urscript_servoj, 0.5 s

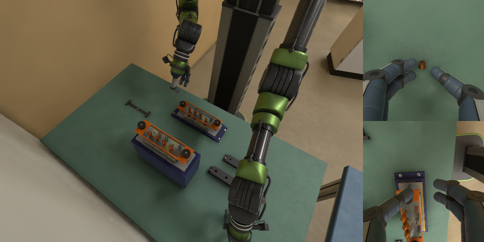R joints -34 -18 133 -20 -80 -150, 357 -83 128, 0 0 -100, -100 -2 0, 30, tips 0 -24 146, 12 23 146, -12 23 147. L joints 11 36 47 -17 -46 -153, 720 365 31, 0 0 -100, 87 50 0, 21, tips 0 19 146, 12 -19 147, -12 -19 147. Torso joints 731. Base. Camera 825 255 763, -43 -31 -85, -56 83 -2
servoj([-0.5861, -0.3200, 2.3153, -0.3562, -1.3892, -2.6217]) # right
rq_move(194) # right
set_thumb([0.000, -0.024, 0.146]) # right
set_index([0.012, 0.023, 0.146]) # right
set_middle([-0.012, 0.023, 0.147]) # right
servoj([0.1863, 0.6300, 0.8279, -0.2932, -0.8112, -2.6767]) # left
rq_move(213) # left
set_thumb([0.000, 0.019, 0.146]) # left
set_index([0.012, -0.019, 0.147]) # left
set_middle([-0.012, -0.019, 0.147]) # left
set_torso([0.731])
set_base([0.000, 0.000, 0.0000])

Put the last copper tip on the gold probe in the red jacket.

set_index([0.012, 0.024, 0.146]) # right
set_middle([-0.012, 0.024, 0.147]) # right
servoj([0.1870, 0.6436, 0.7667, -0.3072, -0.7648, -2.6570]) # left
rq_move(212) # left
set_base([0.000, 0.000, 0.0004])
